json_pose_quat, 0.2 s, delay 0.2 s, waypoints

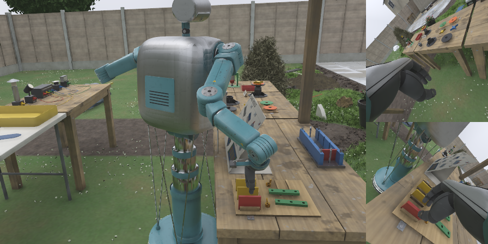R -232 -491 93, 1 0 -100, 83 56 1, 24, tips 15 27 124, 21 66 125, 4 66 125. L 302 479 269, -1 1 -100, -100 0 1, 24, tips 15 -27 124, 21 -66 125, 4 -66 125. Base. Camera -1071 -901 655, 72 61 -32, 63 -77 -4
{"right": {"position": [-0.232, -0.491, 0.093], "rotation": [0.004, 0.471, 0.882, 0.002], "gripper": 0.024, "thumb": [0.015, 0.027, 0.124], "index": [0.021, 0.066, 0.125], "middle": [0.004, 0.066, 0.125]}, "left": {"position": [0.302, 0.479, 0.269], "rotation": [0.000, 0.709, -0.705, -0.004], "gripper": 0.024, "thumb": [0.015, -0.027, 0.124], "index": [0.021, -0.066, 0.125], "middle": [0.004, -0.066, 0.125]}, "base": [0.000, 0.000, 0.000]}

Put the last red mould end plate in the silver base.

{"right": {"position": [-0.232, -0.491, 0.086], "rotation": [0.002, 0.471, 0.882, 0.000], "index": [0.021, 0.067, 0.125]}, "left": {"position": [0.302, 0.479, 0.268], "gripper": 0.025}}
